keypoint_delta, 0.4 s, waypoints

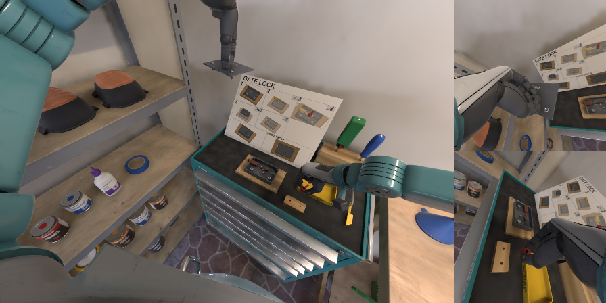R 257 463 271, 0 100 0, -43 0 90, 5, tips 15 32 124, 16 59 125, 6 45 64. L 0 118 403, 0 100 0, -8 0 -100, 18, tips 14 -29 124, 24 -62 125, 6 -61 125. Base. Camera 542, 0 73 69, 100 0 0

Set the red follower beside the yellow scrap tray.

R557517450494500502507500495t501511497i502489496m500500499 L500499499501500516499500487t500485495i499507498m500509496 B500500500
